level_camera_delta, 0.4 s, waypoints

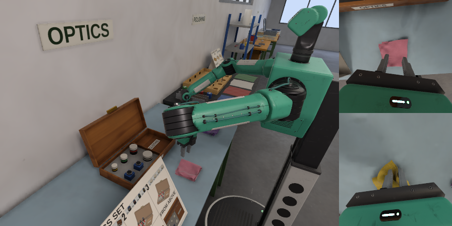R 154 816 1399, -1 100 0, 90 1 -43, 17. L 132 720 871, 1 100 0, 67 -1 74, 39. Base. Camera 829, 3 48 88, 100 -6 0

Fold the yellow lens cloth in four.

R494501503500500500491 L500500500 B500500500
